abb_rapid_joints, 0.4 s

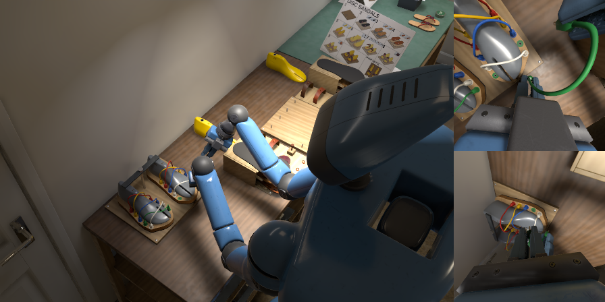R joints 7 27 103 29 -108 -109, 619 -183 992, 36 42 -84, -80 -33 -51, 11. L joints -31 30 87 4 -97 -14, 577 -100 915, 26 -23 -94, -72 -70 -2, 11. Torso joints 645. Base. Camera -119 680 2285, 40 -54 -75, -80 -60 0
T_ROB_R: MoveAbsJ [7.5,26.7,103.2,29.0,-107.9,-109.4], vmax, fine, tool0;
T_ROB_R: g_MoveTo 10.6;
T_ROB_L: MoveAbsJ [-30.9,29.9,86.8,3.9,-96.9,-14.1], vmax, fine, tool0;
T_ROB_L: g_MoveTo 10.6;
Set_torso [645.0];
Set_base [0.0,0.0,0.0];

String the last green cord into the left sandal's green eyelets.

T_ROB_R: MoveAbsJ [6.0,37.1,74.4,29.7,-106.4,-88.4], vmax, fine, tool0;
T_ROB_R: g_MoveTo 0.1;
T_ROB_L: MoveAbsJ [-14.0,37.3,73.2,26.1,-101.3,-63.1], vmax, fine, tool0;
T_ROB_L: g_MoveTo 0.0;
Set_base [0.0,0.1,0.0];
